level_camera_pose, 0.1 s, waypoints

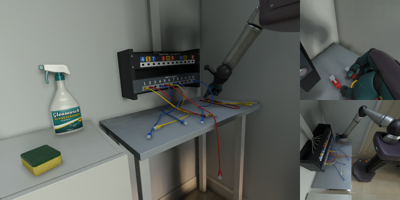R 360 214 1039, -47 81 34, 61 2 80, 11, tips 15 28 124, 15 65 125, 6 43 74, -10 40 66, -21 39 60. Base. Camera 1031, -2 20 98, 100 8 0
R590553510453581534561502580011t500500500i500500500m500500500r500500500l500500500 B500500500

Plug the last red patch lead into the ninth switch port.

R590553510453581534561502579011m500500499l500500499
